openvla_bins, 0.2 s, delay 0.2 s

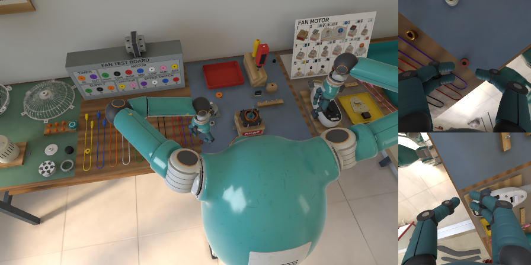R 494 -110 1077, 1 52 86, 18 -84 51, 17, tips 0 -17 146, 12 17 147, -12 17 147. L 10 23 1190, 1 53 85, 75 56 -35, 33, tips 0 27 130, 12 -24 131, -12 -24 131. Base. Camera 1068, -1 -52 -85

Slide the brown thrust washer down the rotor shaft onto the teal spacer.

128 128 128 128 128 128 35 128 128 128 128 128 128 128 128 128 128 129 130 128 128 128 64 128 128 128 128 127 128 128 127 128 128 128 128
